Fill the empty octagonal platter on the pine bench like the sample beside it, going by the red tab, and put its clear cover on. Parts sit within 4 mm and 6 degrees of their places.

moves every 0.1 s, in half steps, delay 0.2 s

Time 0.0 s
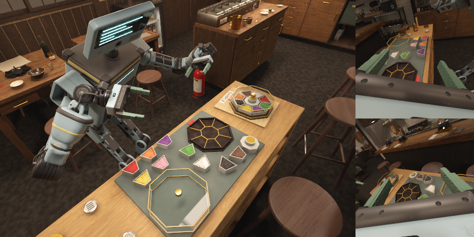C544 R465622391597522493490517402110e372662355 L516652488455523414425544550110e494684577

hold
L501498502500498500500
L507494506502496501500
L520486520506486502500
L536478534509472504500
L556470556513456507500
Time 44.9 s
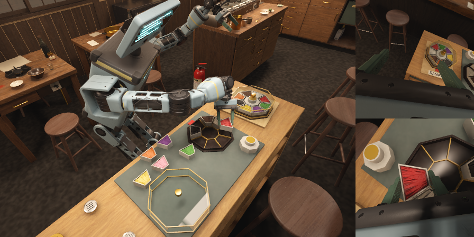C544 R554696436501581441400500498058e494644421 L586625584570557458448500414110e496649620

R499524498e501494502
R500528500e501502504
R500532500e501514504
R500528500
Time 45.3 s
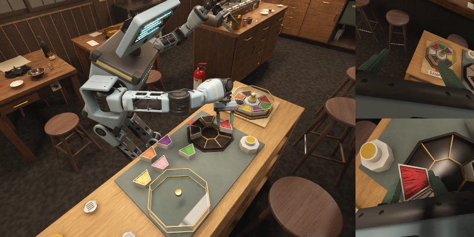C544 R554701436502581441400501498058e494644421 L586625584570557458448500414110e496649620

R500526500
R499518502
R499512502
R500506500
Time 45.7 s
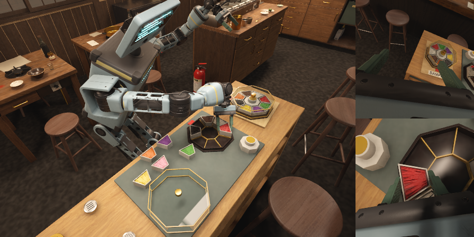C544 R554707436502581441400501498058e494647422 L586625584570557458448500414110e495649620

hold
hold
R500500500500500500500
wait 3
R500500500500500500511
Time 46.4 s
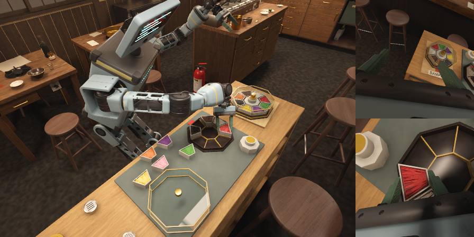C544 R554707436502580441400500498057e494647422 L586625584570557458448500414110e495649620

hold
hold
hold
hold
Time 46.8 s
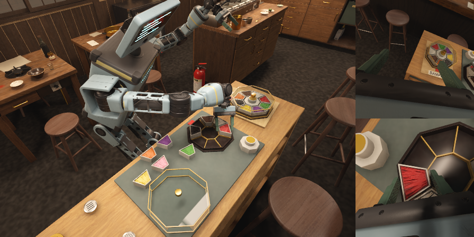C544 R554707436502580441400500498068e494647422 L586625584570557458448500414110e495649620

R500496500
R501488498
R501464498501498498500
R499440498499492498500
R493422496494478498500e491432471
R487414493492462500500e486418459
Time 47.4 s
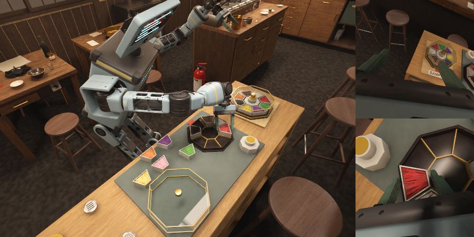C544 R554702436503580441400501497068e494643420 L586625584570557458448500414110e495649620

R484418490490450499500
R482428489488442497500
R482448491489438495500
R481472493489436495500
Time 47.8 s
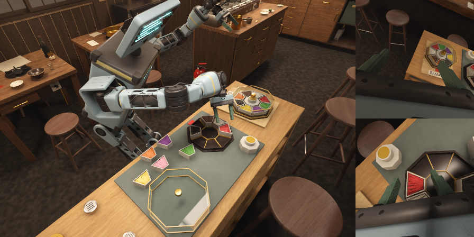C544 R552684434522576439406501467069e489627409 L586625584570557458448500414110e496649620

R481490495489436493500
R482496497490436491500
R480498497492436490500
R480498497495436488500
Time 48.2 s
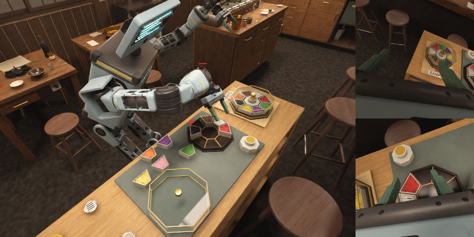C544 R548679433553569451432501427069e481622393 L586625584570557458448500414110e496649620

R477496500495436488500
R477498502495438488500
R479498503499446489500
R483500502500456492500e442514446
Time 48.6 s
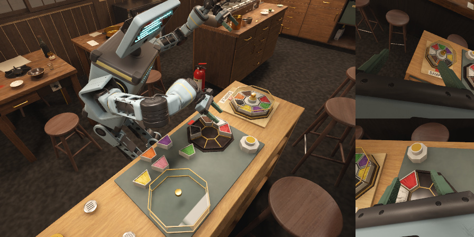C544 R543678433576562479473500404069e468623376 L586625584570557458448500414110e496649620

R489498501500472494500e461504467
R496498501501484496500
hold
hold
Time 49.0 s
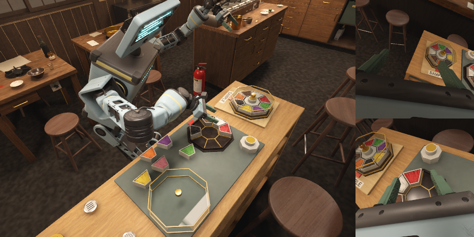C544 R540678433582557501501500400068e459625368 L586624584570557458448500414110e495649620

R500500500
hold
hold
B499498494
B496494483
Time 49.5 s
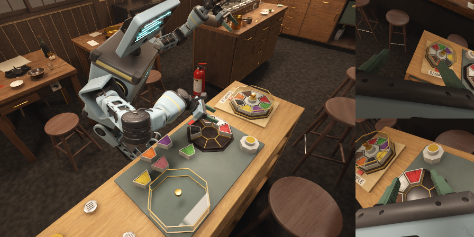C544 R540678433582557503503501400068e458625367 L586625584570557458448500414110e495649620

B492489468
R497500495500500500500 B488485454
B485481443
B483478435
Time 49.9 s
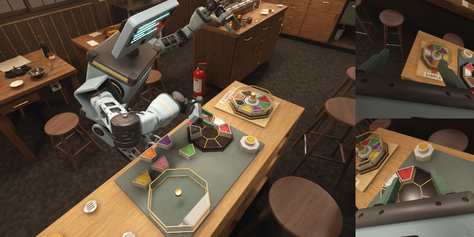C544 R530678419582557495494500400068e443625361 L589625565566557452441500419110e502649609

B482476428
B482476426
B482476427
B482478431
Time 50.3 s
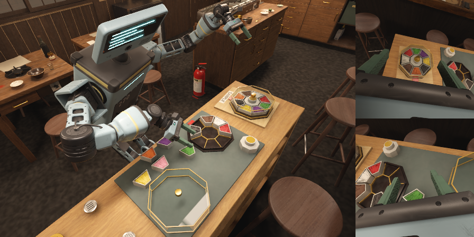C544 R501678388579557479474500404068e404625349 L589625519555557439426500433110e512649580

B484480439
B487483448
B490487460
B494492474
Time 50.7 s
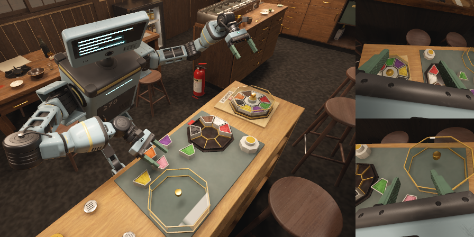C544 R469678367574557464456501410068e367625347 L580624479543557430415500448110e517649553

B498496489
hold
hold
hold
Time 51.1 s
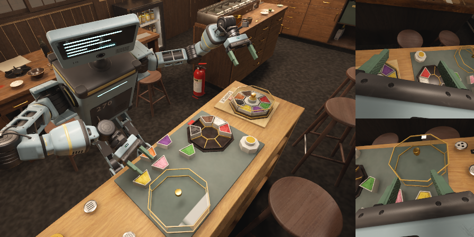C544 R461678362572557461452500412068e357625347 L577624469539557428412500452110e517649546

hold
hold
hold
hold
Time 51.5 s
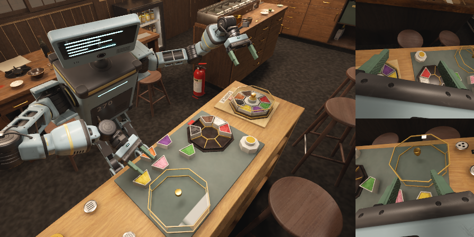C544 R461678362572557461452500412068e358625347 L577625469539557428412500452110e517649546

L495508497500502500500
L488518489500506500500
L471540470502518501500
L451562450504530501500
L429578432504542501500
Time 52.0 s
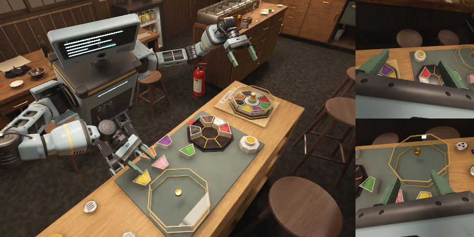C544 R461678363572557461452500412068e358625347 L575627468537557427411500455110e517651547

L414582418504550501466
L409584412504554501500
L405586411506556502500
L405586413506556502500
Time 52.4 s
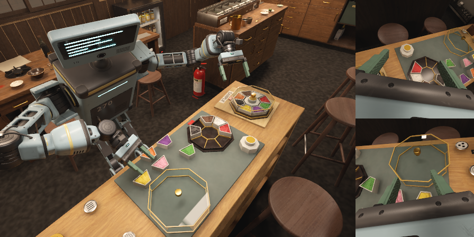C544 R461678363572557461452500412068e358625347 L559644452511560421401501486103e517659544

L405584413504556501500
L406584416504556499500
L406586417505556497500
L408584418505556497500
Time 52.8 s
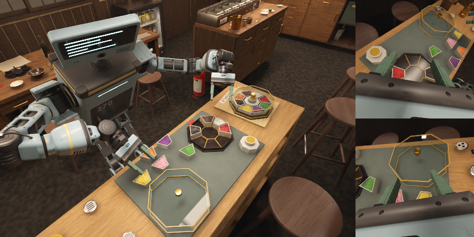C544 R461678363572557461452500412068e358625347 L539662433479563425404500527076e517669530

L410582418505556497500
L412582419505554497500
L415584422503552497500
L428580434503544497500
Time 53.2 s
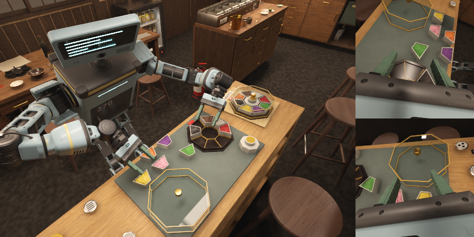C544 R461678362572557461452500412068e358625347 L519680416452566443424500565076e515675509

L445570450503534497500
L464550470501522498500
L483528485500512500500
hold
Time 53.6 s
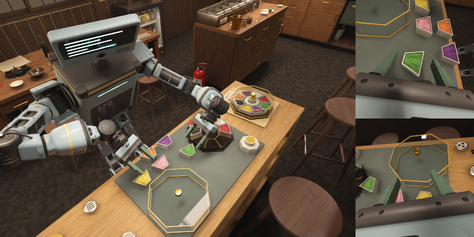C544 R461678362572557461452500412068e358625347 L504697403438568461447500585076e510678493

L501502498
L502500501
hold
L500502500
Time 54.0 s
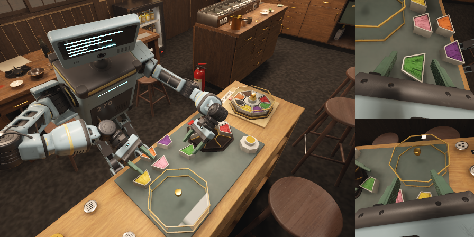C544 R461678362572557461452500412068e358625347 L503699402437568463450500586076e510678492

L498512501499498498500
L493524504
L495532505
L498534501
L498532499
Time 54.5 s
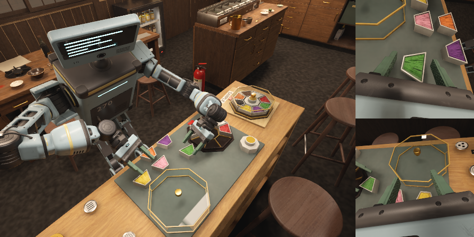C544 R461678362572557461452500412068e358625347 L502702402438569462449501586076e509681494

L498526499
L500516500498500499500
L500510500
hold
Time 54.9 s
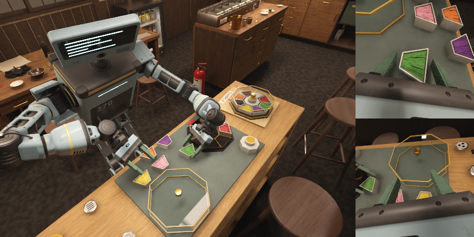C544 R461678362572557461452500412068e358625347 L502709402438568462449501586076e508683495

L500502500
L500502500500500500474
hold
hold
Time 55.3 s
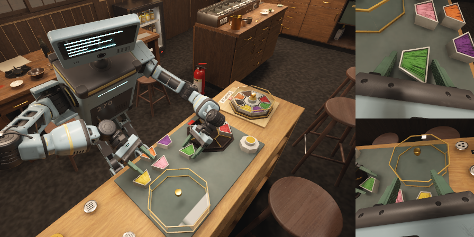C544 R461678362572557461452500412068e358625347 L502709402438568462449502586076e508683495

hold
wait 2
L500492500500500500490
L500482500
L502460501500496500500
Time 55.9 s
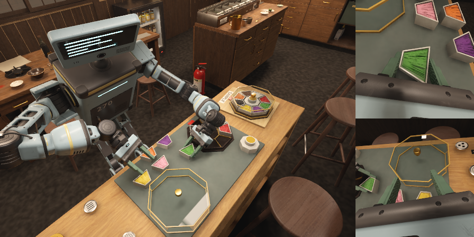C544 R461678362572557461452500412068e358625347 L502710402438568462449502586058e508683495

L506444502500488500500
L512442501500476500500
L518454501500464500500
L524474502502452501500
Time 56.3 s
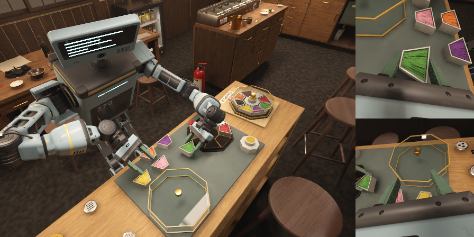C544 R461678362572557461452500412068e358625347 L503701402441568458443502582058e510681497

L530490504501444502500
L530500504499442502500e498520553
L532500504500442500500e496520547
L532500504500442500500
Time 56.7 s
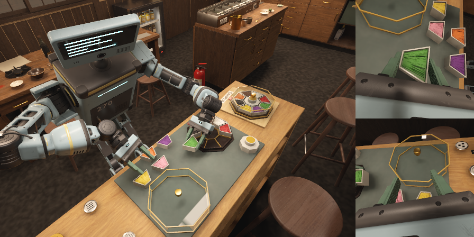C544 R461678362572557461452500412068e358625347 L508696403459569440417501556058e512683508

L534500505500442500500
L533500507499442502500
L535500509499440502500
L532502511502442501500
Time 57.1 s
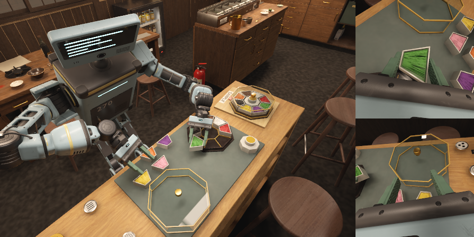C544 R461678362572557461452500412068e358625347 L516696404489568428401501517058e511685516

L534500511502442501500
L534502511500442500500
L534502513500440500500
L531500514500440500500
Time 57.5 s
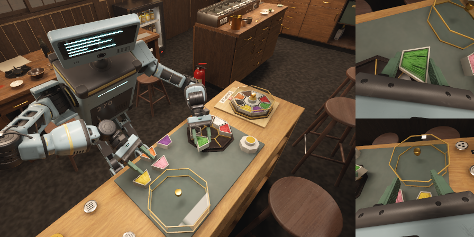C544 R461678362572557461452500412068e358625347 L523696406520568430404500473058e510688516

L533498515500442500500
L531500514500442500500
L533500517500440500500e500490461
L530500518500440500500e515466467
